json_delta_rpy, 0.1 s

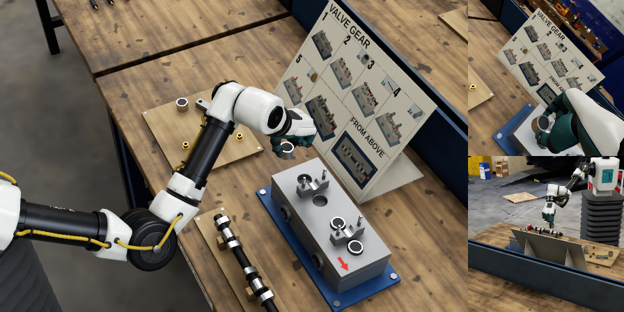R 553 -507 182, 0 1 -100, 95 -33 0, 14, tips 15 27 124, 15 67 126, 7 45 63, -10 43 56, -22 42 51. Base. Camera -272 -834 1197, 56 31 -76, 49 -87 0

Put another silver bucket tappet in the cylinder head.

{"arm": {"position": {"x": -4.3, "y": -21.2, "z": -1.5}, "rotation": {"roll": 0.0, "pitch": 0.0, "yaw": -3.4}, "grip": 0.00}}
